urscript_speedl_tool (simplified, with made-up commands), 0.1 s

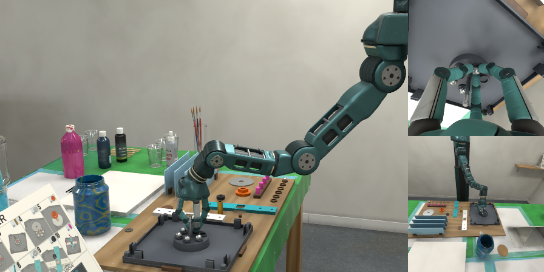R -46 687 1551, 0 100 0, 95 0 -32, 13, tips 0 -15 152, 13 7 152, -13 7 152. Base. Camera 753, -1 25 97, 100 3 0

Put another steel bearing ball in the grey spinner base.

speedl(in_tool([0.001, 0.000, 0.005, 0.00, 0.00, 0.00]), a=5)
rq_move(254)
set_thumb([0.000, -0.035, 0.015])
set_index([0.046, 0.030, 0.026])
set_middle([-0.050, 0.030, 0.025])
set_base([0.000, 0.000, 0.00])
